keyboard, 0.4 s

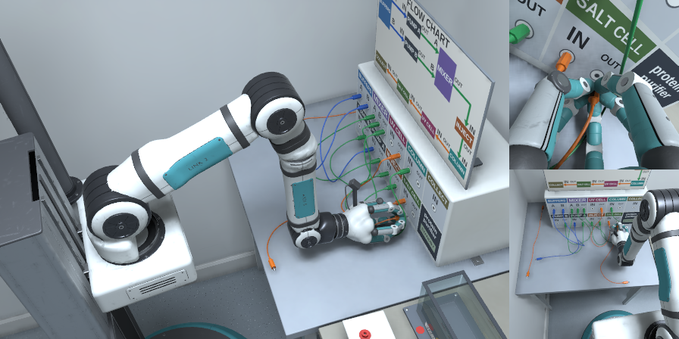R 246 1120 873, 95 21 24, 17 30 -94, 7, tips 0 -12 144, 12 -4 144, 7 9 143, -6 9 143, -11 -4 143. Camera 1170, -7 72 69, 99 10 0

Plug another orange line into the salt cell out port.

> d10 r2 w3 q1 l1 x7
